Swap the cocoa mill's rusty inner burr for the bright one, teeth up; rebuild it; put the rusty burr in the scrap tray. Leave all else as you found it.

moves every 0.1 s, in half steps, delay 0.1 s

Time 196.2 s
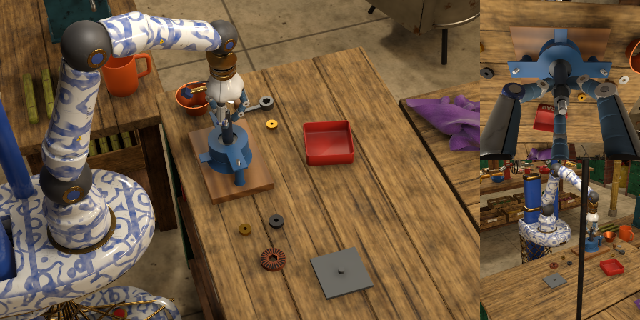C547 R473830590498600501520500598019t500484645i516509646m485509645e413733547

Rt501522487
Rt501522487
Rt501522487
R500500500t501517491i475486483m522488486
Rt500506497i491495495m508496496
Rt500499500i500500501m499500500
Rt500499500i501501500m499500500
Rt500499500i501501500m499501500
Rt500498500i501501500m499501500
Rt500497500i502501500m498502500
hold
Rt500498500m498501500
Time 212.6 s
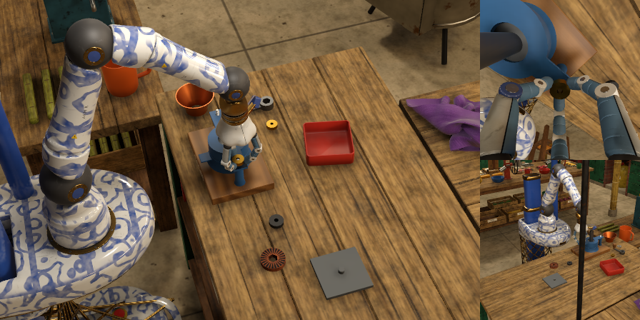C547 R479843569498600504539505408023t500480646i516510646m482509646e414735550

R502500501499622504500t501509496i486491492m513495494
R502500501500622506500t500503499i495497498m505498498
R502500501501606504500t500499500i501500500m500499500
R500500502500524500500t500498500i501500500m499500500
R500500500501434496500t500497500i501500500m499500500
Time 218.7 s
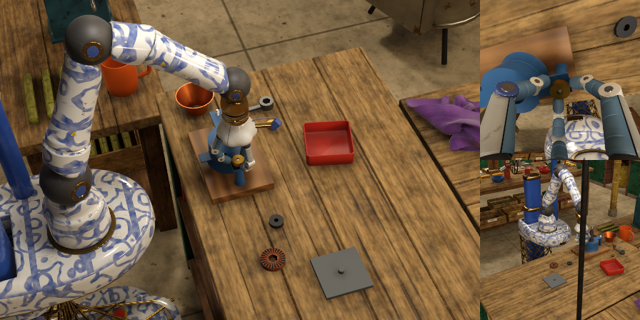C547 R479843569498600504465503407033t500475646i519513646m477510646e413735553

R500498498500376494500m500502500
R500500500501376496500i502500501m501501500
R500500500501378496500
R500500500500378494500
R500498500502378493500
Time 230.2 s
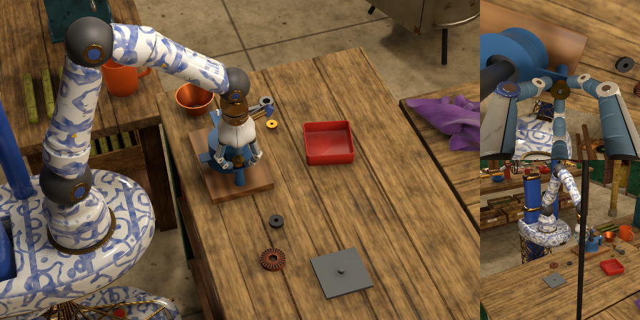C547 R479843569499600505506505400029t500479645i518509645m478512646e414735551

R500490500m501500500
R500474500t500501500
R512470499500492500500t500499500m499501500
R536480495500478498500i502502500
R560496510500456498500t500497501i503503501
R577508536499434496500t500497501i504503501
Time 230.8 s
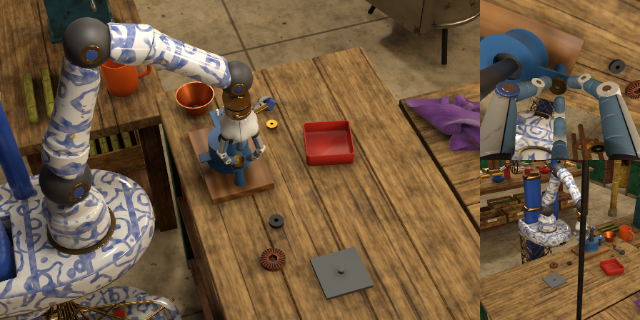C547 R482838569499600505513505401030t500478645i519510645m478512646e414735551

R579518559499412494500t500497501m500501500
R567526572499394494500
R554528575499384494500
R541530574499382494500t500499500
R531530575499382494500
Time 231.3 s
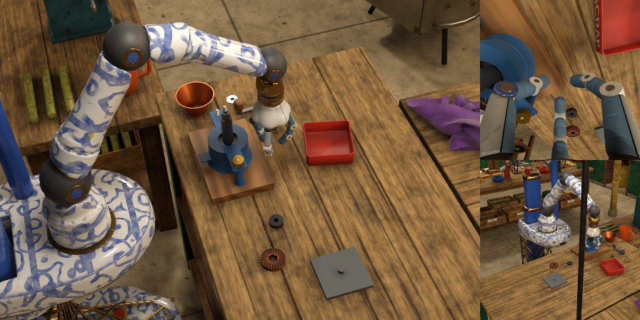C547 R500843583498600503582503442035t500475646i522513646m478513647e431745559

R525530576499382496500
R519534584499382496500
R512538590499384496500
R497536594500394498500
R478534592500412498500
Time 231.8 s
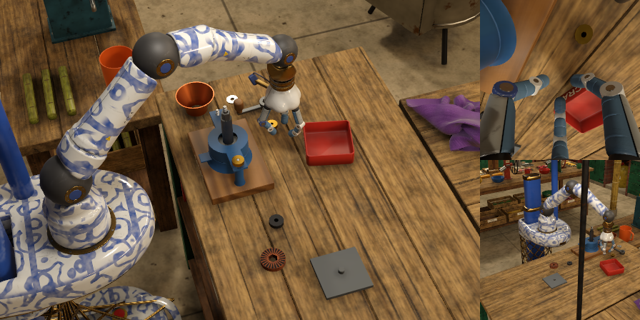C547 R507852604499600500589500545036t500474646i522513646m478513647e443758566

R467526574500436498500
R466514546500460498500
R476504520502478500500
R489500505
R496500501
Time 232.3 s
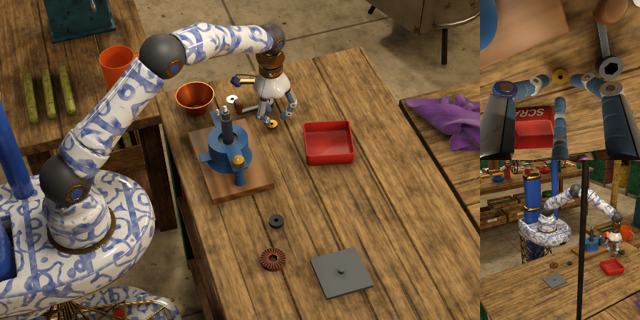C547 R500858620500600500554500584036t500474646i522513646m478513647e444763572

hold
hold
R500512500
R502532500
R501540498
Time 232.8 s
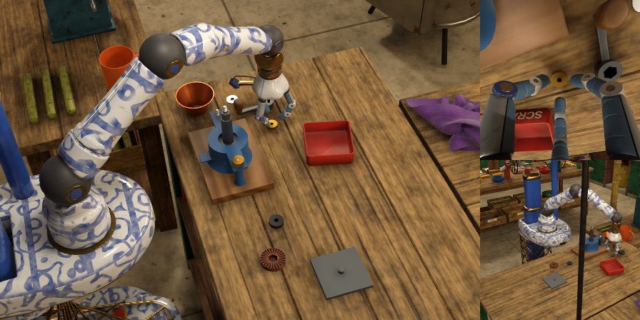C547 R500860621500600501554500584036t500474646i522513646m478513647e444763572

R500534498
R500520500t500504500i496498500m504497500
R500512500
R500506500i496498500m504497500
Rt500504500i496498500m504498500
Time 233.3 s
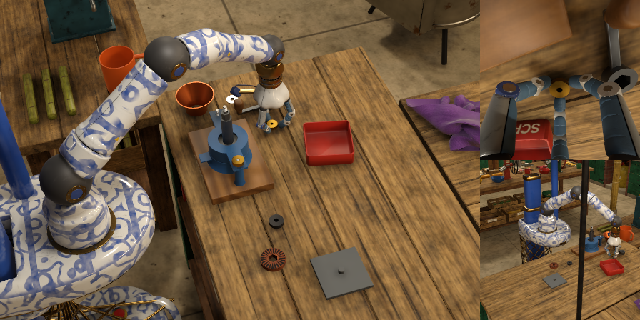C547 R500866620500600500554500584029t500477646i519511646m481511647e446766573

hold
Rt500502499i496498498m505498498
Rt500507497i489493494m512493494
R500494500t500513494i483489490m518490490
R500484498t500513494i482490490m518490490
R489466497498482500500
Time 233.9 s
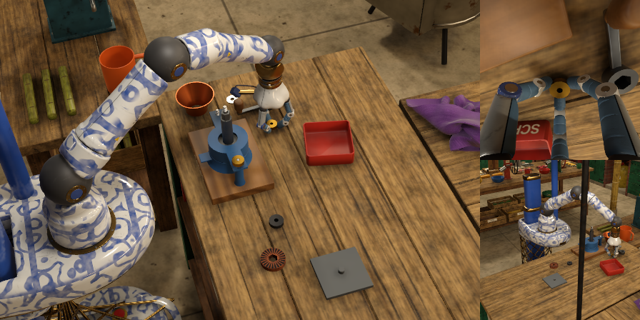C547 R500866621500600500554500584023t500479646i517509646m484509646e445766573

R476450494498456499500
R463438491498428499500
R453436487498406500500
R452444487496394501500
R456452488496392501500
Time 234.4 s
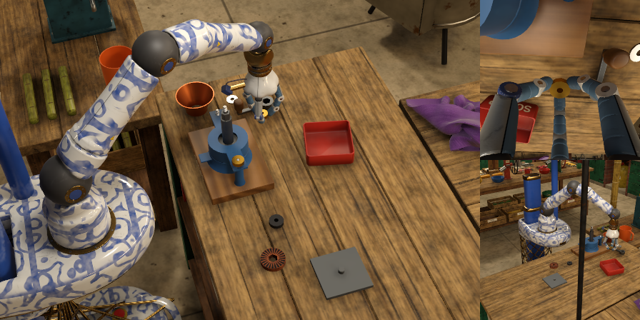C547 R493853619501600500508500600023t500480646i517510646m484509646e440756567

R458458490496390501500
R461462491497390503500
R459464492495390503500
R458464490495390503500
R452462487497390503500
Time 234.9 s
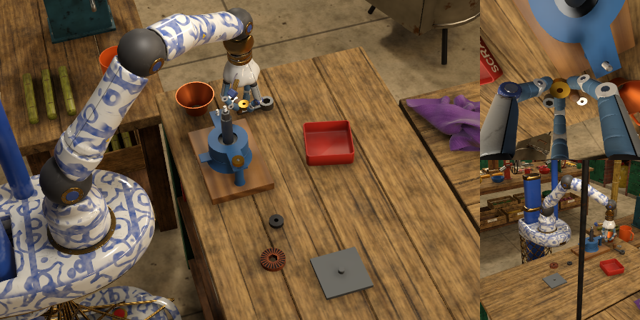C547 R482842616501600497420502560023t500480646i517510646m484509646e436748558

R442460483497392503500
R441470486497408503500
R445486487497430503500
R461506491497452503500
R480520495499470502500
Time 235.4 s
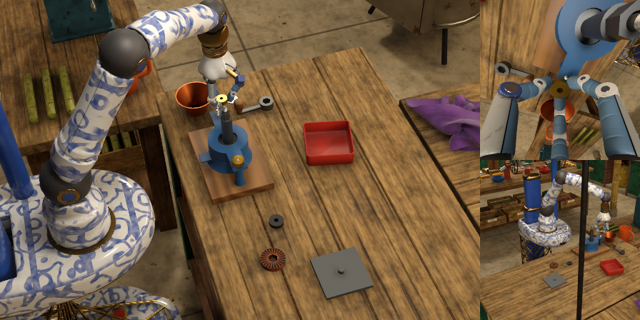C547 R467835613502600496403501478023t500480646i517510646m484509646e429741550

R494520500499484502500
R498510500
hold
hold
hold
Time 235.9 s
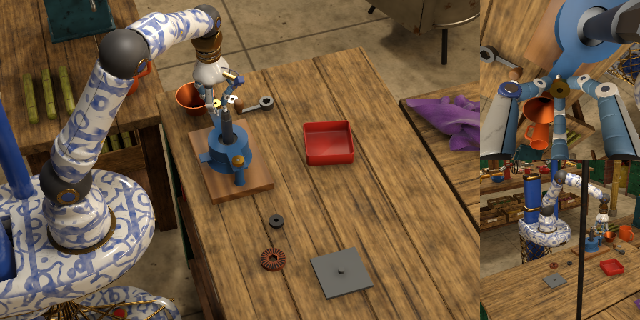C547 R465838612501600495407500463023t500480646i517510646m484509646e429741550

R504500499
R506502499502500500500
R506506499
R501508498m517492491
R501510498
R500510500
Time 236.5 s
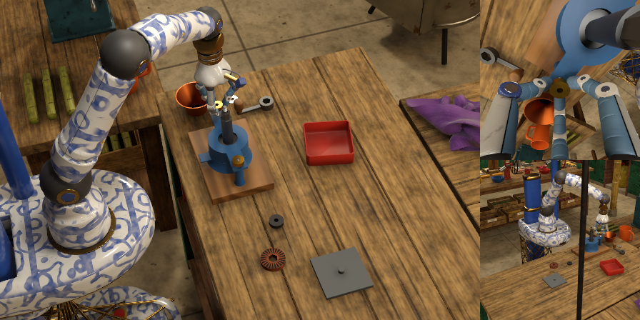C547 R466839612502600496407500463023t500480646i517510646m484509646e430742549

R500510500
R500498500
hold
hold
hold
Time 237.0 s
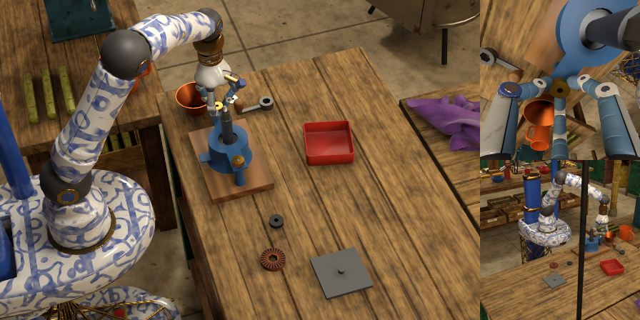C547 R466840612502600496407500464023t500480645i517510646m484509646e430742550

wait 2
R500500500
R500502500
R500504500
R500506500
R502508500
R502508500
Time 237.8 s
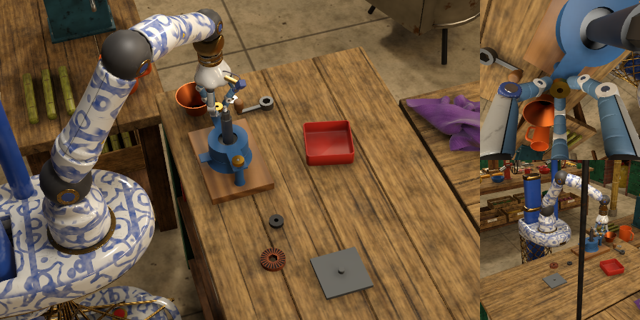C547 R466841612502600496407500464023t500480645i517510646m484509646e431742550

R500508500
R500508500
R500506498
hold
hold
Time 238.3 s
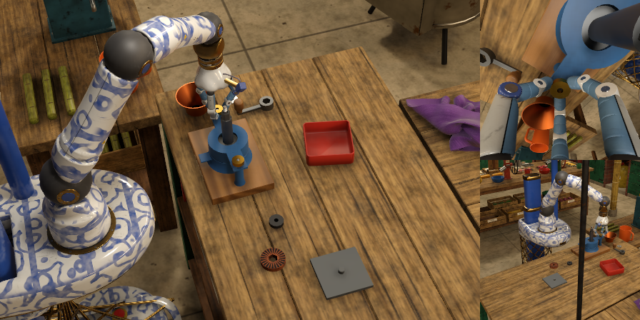C547 R466843612502600496407500463023t500480645i517510646m484509646e431743550

R502502500500548500500
R502502500501598498500
R502500500503622495500
R501500498503624495500
R501500498501624496500
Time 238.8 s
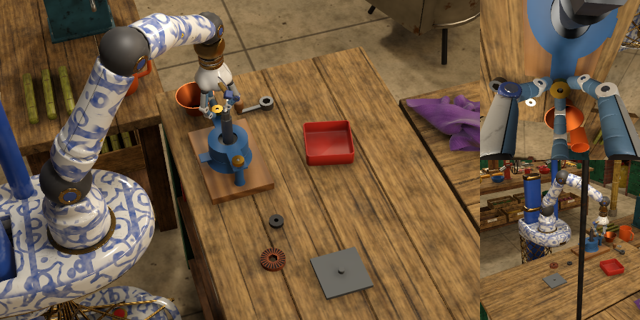C547 R466843612501600496402502519023t500480645i517510646m484509646e428742553

R501500498501622496500
R501500498501622496500
R500500498503622495500
R500500498503624495500
R500500498501624496500
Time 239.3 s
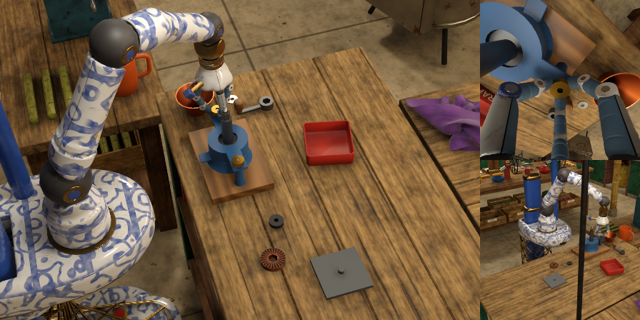C547 R466843612501600496474504596023t500480645i517510646m484510646e423740557

R500500498501622498500
R500500498503622495500
R500500498503622495500
R500500500501622496500
R498500500501622496500
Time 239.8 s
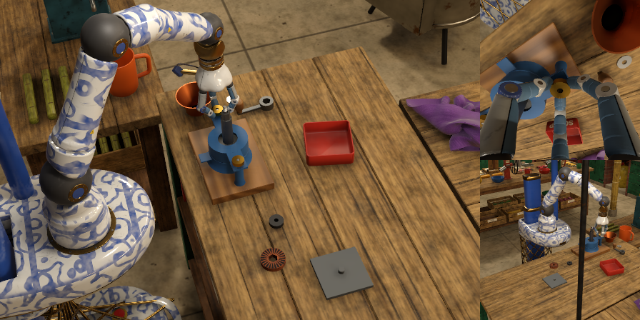C547 R466843611501600496576501565023t500480645i517509646m484510646e419739560

R498500500503622495500
R498500500503622495500
R500500500503624495500
R500500500503624495500
R500500500503622495500
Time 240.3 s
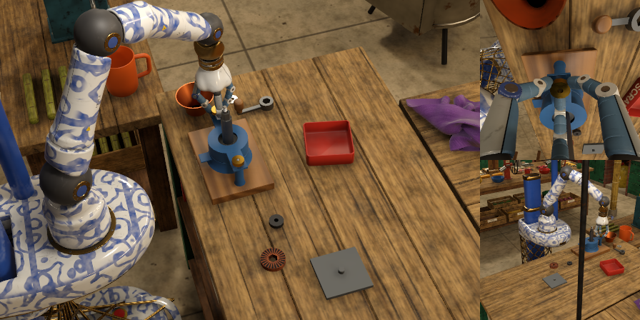C547 R466843611501600496592497460023t500480645i517510646m484509646e415739564

R500500502503622495500
R500500502501622496500t501509496i486493493m512493494
R500500502501622496500t500503499i495497498m504498498
R500500502503606497500t500499500i501500500m499500500
R500500500502524500500t500498500i501500500m499500500
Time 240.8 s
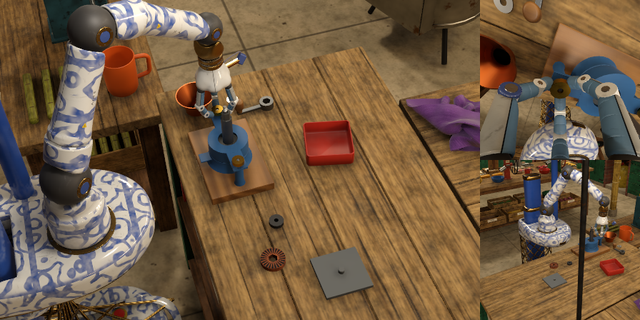C547 R466843612501600496504496400024t500480645i517510646m483510646e411740568

R500500500498434500500t500498500i501500500m499500500
R500500500497386503500t500498500i501501500m499501500
R500500500497378505500i502501499m499502499
R502500500497378505500
R501498498499378504500t500499500m497502500
